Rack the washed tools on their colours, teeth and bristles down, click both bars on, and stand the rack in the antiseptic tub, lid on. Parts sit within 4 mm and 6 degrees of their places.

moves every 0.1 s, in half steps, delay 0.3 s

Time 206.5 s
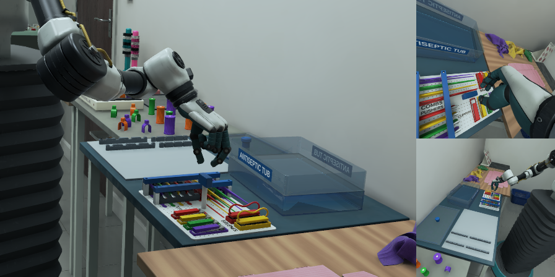C514 R507604622500600500596500472017t515530624i524563626m506563625r490540566l478539560e441547559

hold
hold
hold
hold
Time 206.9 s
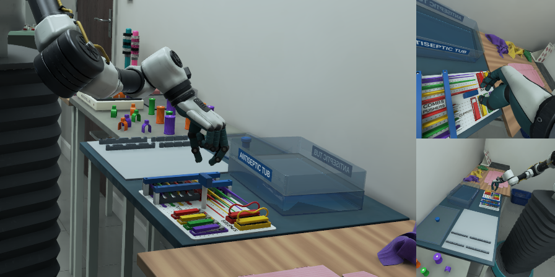C514 R507605622500600500596500472017t515530624i524563626m506563625r490540566l478539560e442546559

R496494511500494500500
R491492521500488500500
R484498540500474500500
R475508560500462500500
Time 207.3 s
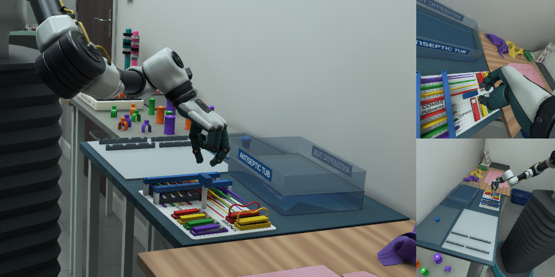C514 R507604622500600500596500473017t515530624i524563626m506563625r490540566l478539560e442546559

R464522582500450500500
R458532593500442500500
R458538593499442498500
R461540587499446498500
